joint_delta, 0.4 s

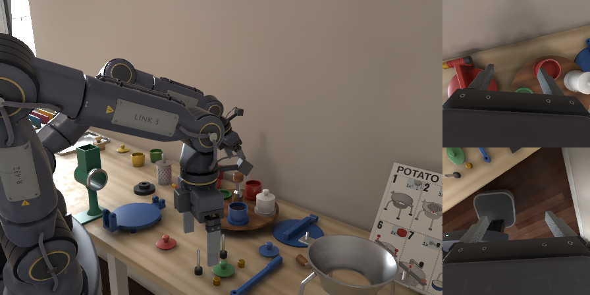R joints -13 -2 -15 114 -22 69 6, 339 -292 251, 0 0 -100, 0 -100 0, 110. L joints 6 50 2 61 -29 41 13, 714 287 155, 46 4 -88, 9 -100 0, 84. Torso joints 542. Base. Camera 85 -928 687, 40 85 -34, 91 -42 1

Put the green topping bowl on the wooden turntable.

R499499501501499501502500 L501498500502500499499500 B496567593
